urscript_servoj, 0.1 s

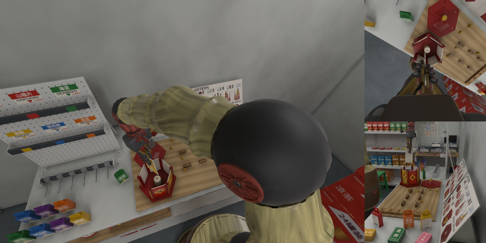R joints -39 0 25 98 -1 63 -7, 399 297 325, -7 -8 -99, 72 -69 0, 2. Torso joints 256. Camera 53 186 945, 66 -7 -75, -11 -99 0
servoj([-0.6866, -0.0063, 0.4409, 1.7178, -0.0174, 1.0948, -0.1150])
rq_move(252)
set_torso([0.256])

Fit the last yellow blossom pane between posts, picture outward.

servoj([-0.7652, 0.0116, 0.4489, 1.7118, 0.0064, 1.0821, 0.0107])
rq_move(255)
